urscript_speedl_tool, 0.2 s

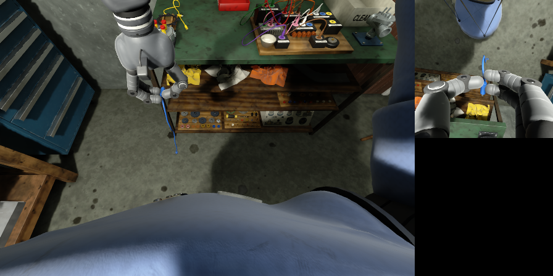R -124 334 303, -1 100 0, -100 -1 -9, 0, tips 0 -12 159, 15 8 160, -15 13 161. Base. Head 0 62. Camera 1317, 0 88 47, 100 0 0

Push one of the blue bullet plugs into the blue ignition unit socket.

speedl(in_tool([-0.001, 0.001, -0.056, 0.00, 0.00, 0.00]), a=5)
rq_move(255)
set_thumb([0.000, 0.000, 0.000])
set_index([0.000, 0.000, 0.000])
set_middle([0.000, 0.000, 0.000])
set_base([0.000, 0.000, 0.00])
set_head([0.00, 0.00])
